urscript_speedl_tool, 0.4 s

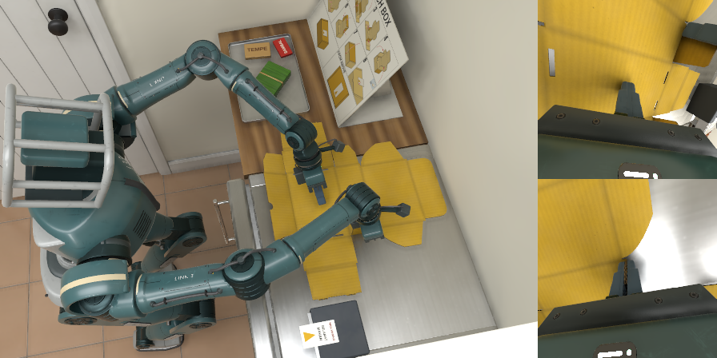R 228 1240 471, 26 96 4, 15 0 -99, 3. L 100 1245 558, 26 86 -43, 13 -48 -87, 0. Base. Camera 1262, -3 89 45, 100 3 0

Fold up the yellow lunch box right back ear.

speedl(in_tool([-0.002, 0.002, 0.002, 0.00, -0.01, 0.01]), a=5) # right
rq_move(255) # right
speedl(in_tool([0.000, 0.000, 0.000, 0.00, 0.00, 0.00]), a=5) # left
rq_move(254) # left
set_base([0.000, 0.000, 0.000])
